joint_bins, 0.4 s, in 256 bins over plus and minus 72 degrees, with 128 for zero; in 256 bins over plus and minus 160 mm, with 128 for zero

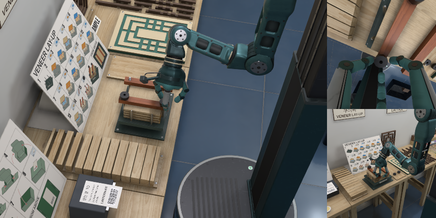R joints 10 -6 112 41 -100 104, 356 24 129, 0 0 -100, -25 -97 0, 44, tips 0 -30 152, 26 15 152, -26 15 152. Torso joints 828. Base. Camera 479 1251 1487, -6 -66 -75, -100 1 7

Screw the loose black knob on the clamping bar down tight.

132 136 119 129 126 125 75 128 128 128 128 128 128 128 128 128 128 128 128 128
